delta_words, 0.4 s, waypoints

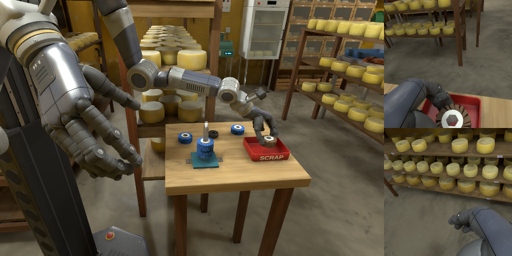R -81 152 270, 63 73 28, 16 23 -96, 96, tips 15 -12 123, 21 106 124, 4 106 125, -13 107 122, -28 104 102. L 283 418 687, 28 88 -37, -79 0 -61, 48, tips 15 -15 124, 25 -79 125, 6 -78 125, -10 -43 56, -22 -42 51. Base. Camera 485, 1 48 88, 100 -2 0

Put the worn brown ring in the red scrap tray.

R right 0 tipaway 0 L left 1 down 22 away 1 tipaway 1 ccw 1 tipleft 1 close 15t505453483i497525494m499524492r500501500l501500500 B500500500
